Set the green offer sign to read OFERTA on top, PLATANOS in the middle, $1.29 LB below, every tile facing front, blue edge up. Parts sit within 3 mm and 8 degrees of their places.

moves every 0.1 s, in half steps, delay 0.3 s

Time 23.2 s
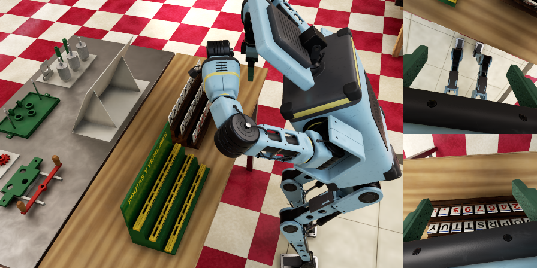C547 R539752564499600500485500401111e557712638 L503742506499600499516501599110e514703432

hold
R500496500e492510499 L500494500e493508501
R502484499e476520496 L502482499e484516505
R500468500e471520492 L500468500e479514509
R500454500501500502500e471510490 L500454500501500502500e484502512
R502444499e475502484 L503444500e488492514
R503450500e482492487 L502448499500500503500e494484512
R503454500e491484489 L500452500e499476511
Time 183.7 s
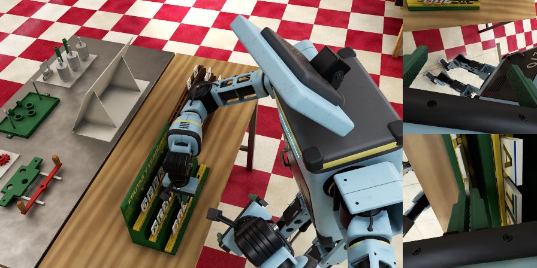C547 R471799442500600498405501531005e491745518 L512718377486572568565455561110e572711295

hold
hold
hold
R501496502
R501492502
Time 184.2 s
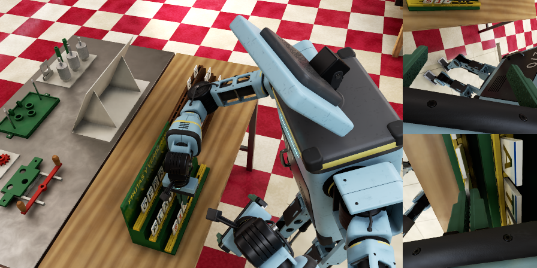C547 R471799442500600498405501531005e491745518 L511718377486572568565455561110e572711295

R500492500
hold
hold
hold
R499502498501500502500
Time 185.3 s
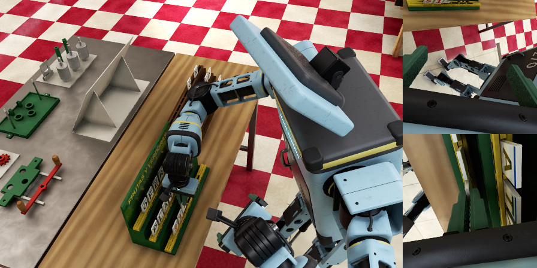C547 R471798441500600499405500531005e490745517 L511718377486572568565455561110e572711295

R500500500
hold
hold
hold
hold
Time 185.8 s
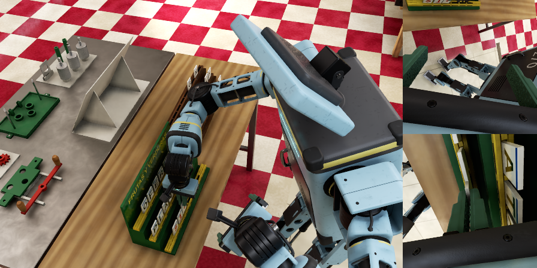C547 R471799441500600499405500531005e490745516 L511718377486572568565455561110e572711295

hold
R500494500
R500490500
R500492500
hold
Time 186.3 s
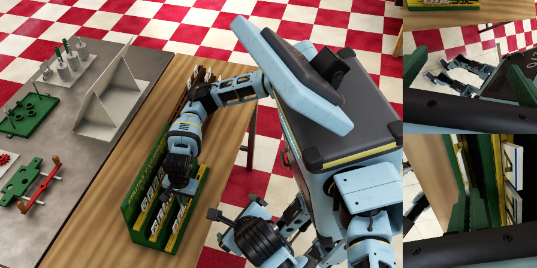C547 R471799441500600499405500531005e490745516 L511718377486572568565455561110e572711295

L500500500
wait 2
R501500504
R503502508
R504502512
R503502510
R502504506
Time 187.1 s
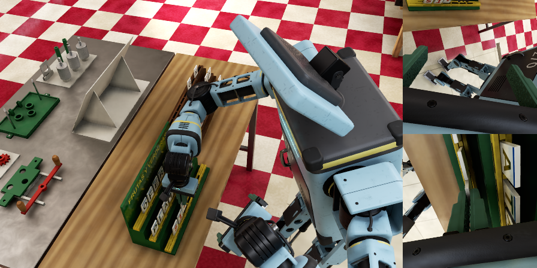C547 R471797441500600499405500531005e490744517 L511718377486572568565455561110e572711295

R501508502
R500512500
R500512500
R500512500
R500512500
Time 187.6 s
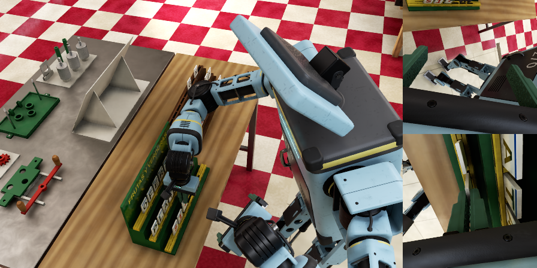C547 R471798443500600499405500531005e491745519 L511718377486572568565455561110e572711295

R500512500
R501512502
R501512502
R501510502
R500500500
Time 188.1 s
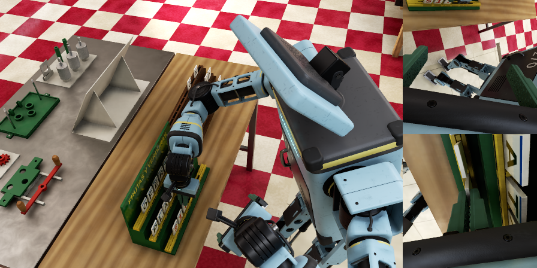C547 R471801443500600499405500531005e491746518 L511718377486572568565455561110e572711295

hold
hold
hold
hold
hold
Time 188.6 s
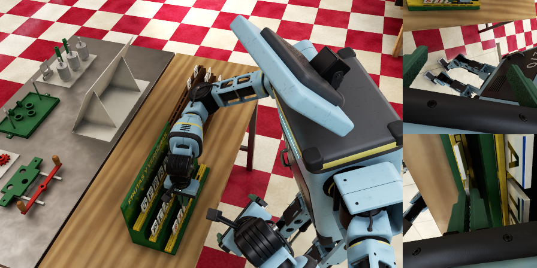C547 R471802443500600499405500531005e491746518 L511718377486572568565455561110e572711295

R501500502500500500510
R501500502500500500509
hold
hold
R499498498
R499480498
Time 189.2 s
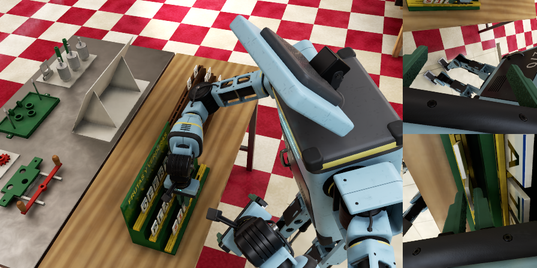C547 R471802443500600499405500531014e491746519 L511718377486572568565455561110e572711295

R498458501
R501432517
R506418539500500500507
R508432578
R512464611
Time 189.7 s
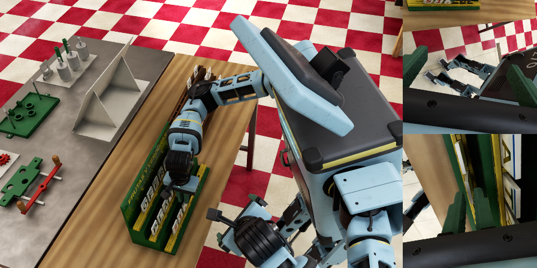C547 R471798443500600499405500531014e491744519 L511718377486572568565455561110e572711295

R514488630
R515498631
R514502630
R515502631
R515502631
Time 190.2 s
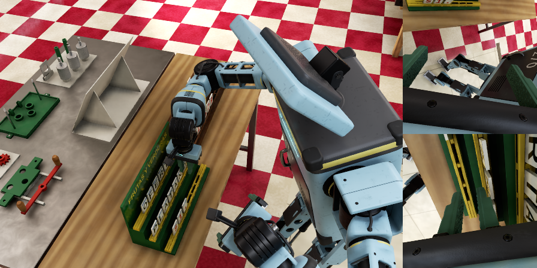C547 R474784465499600499405499531021e496737540 L511718377486572568565455561110e572711295

R513502632500498500500
R513502632
R515502631
R515508628502500499500
R513518622
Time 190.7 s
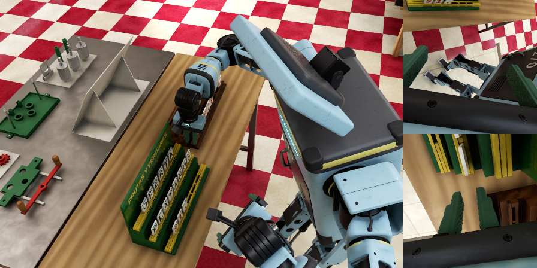C547 R477785504499600499405499530021e517729568 L511718377486572568565455561110e573711295

R511534601
R510546574
R505544542
R501534517
R501520504
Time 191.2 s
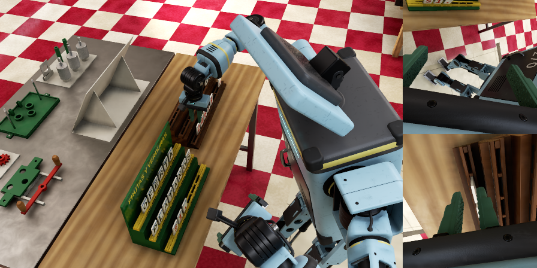C547 R481790534499600499405500530021e539717581 L511718377486572568565455561110e572711295

R500508500
hold
hold
R501512502
R503524500
R503532500
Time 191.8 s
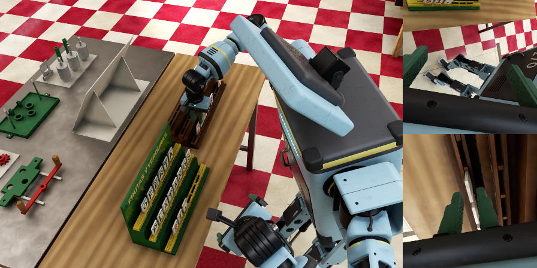C547 R481797538499600499405499530021e541717581 L511718377486572568565455561110e572711295

R500530500
R500520500502500499500
R500510500502500499480
R500504500500500500500
hold
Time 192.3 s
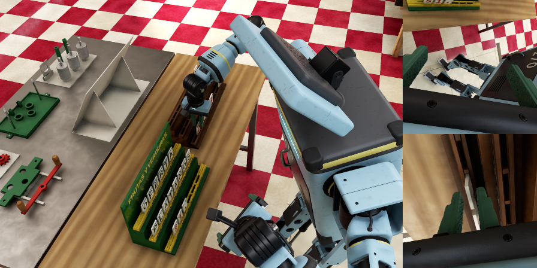C547 R481802538499600499405500530021e540719581 L511718377486572568565455561110e572711295

hold
R500498500
R500480500
R499456498
R499428498
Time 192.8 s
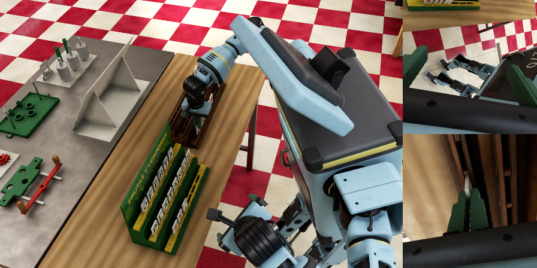C547 R481804538500600499405500530005e540720581 L511718377486572568565455561110e572711295

R499406496
R497396477
R496402450499500498500
R491434415
R487470388e422534470
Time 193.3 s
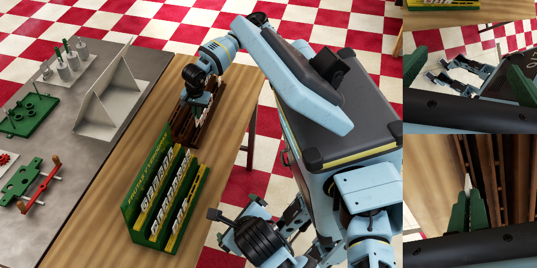C547 R481787538499600499405499530005e543715582 L511718377486572568565455561110e572711295

R487494375e405540455
R488500372498502501500e404544444
R490506372e404544434
R488504372
R488504372
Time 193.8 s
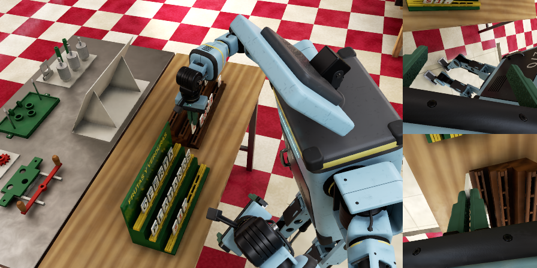C547 R479775512500600499405500530005e528720576 L511718377486572568565455561110e573711295

R490506372
R490512375
R490522378
R491546392
R493568414
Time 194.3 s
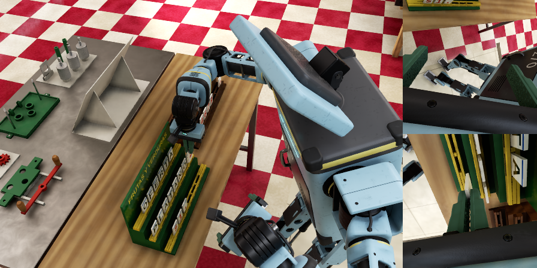C547 R477776478500600499405500531005e503731554 L511718377486572568565455561110e572711295

R496578444
R498574471
R500556490
R499538498
R498518501
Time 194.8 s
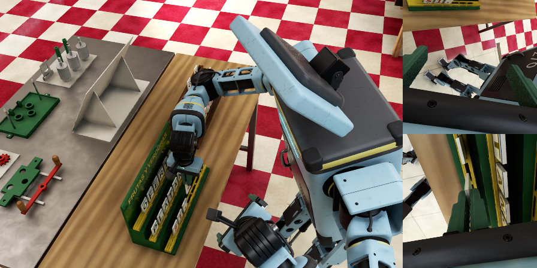C547 R475791455500600499405501531005e493741531 L511718377486572568565455561110e572711295

hold
hold
hold
R503502500501500502500
R503508500
R502510499500500503500
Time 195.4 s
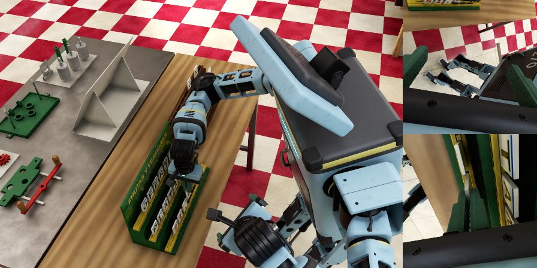C547 R475797454500600498405501531005e494745530 L511718377486572568565455561110e572711295

R500512500
R500512500
R500512500
R500510500
R500510500
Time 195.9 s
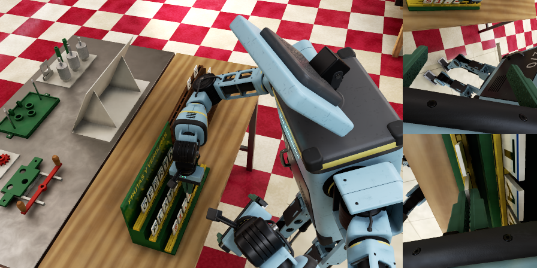C547 R475800454498600498405499531005e495746530 L511718377486572568565455561110e572711295

R500512500
R500512500
hold
R500502500
hold
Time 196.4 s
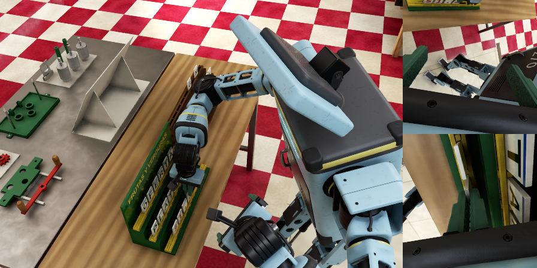C547 R475803454498600498405499531005e495747530 L511718377486572568565455561110e572711295

hold
R500502500500500500510
R500502500500500500509
hold
hold
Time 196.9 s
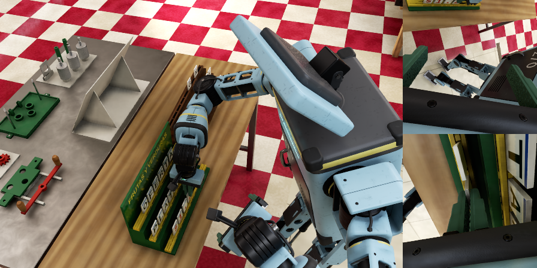C547 R475803454498600498405499531005e495747530 L511718377486572568565455561110e572711295

R500490500
R500468500
R501440504
R501414517e488454517
R506414546500500500507
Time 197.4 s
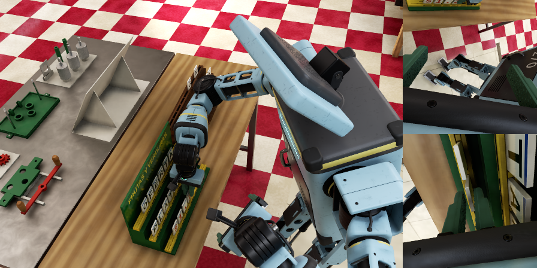C547 R475802454498600498405499531014e495747530 L511718377486572568565455561110e572711295

R513440587
R519476620
R521496632
R522508633
R522512633502500499500
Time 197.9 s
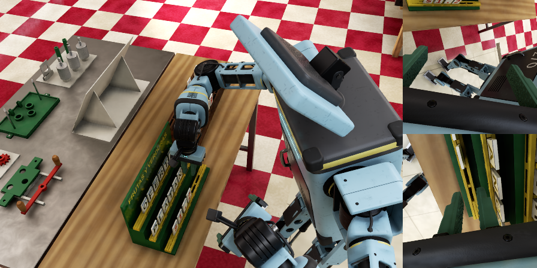C547 R477784467498600498405498531021e496738540 L511718377486572568565455561110e573711295

R520512635
R520510635
R522510633
R522510633502498499500
R522510633
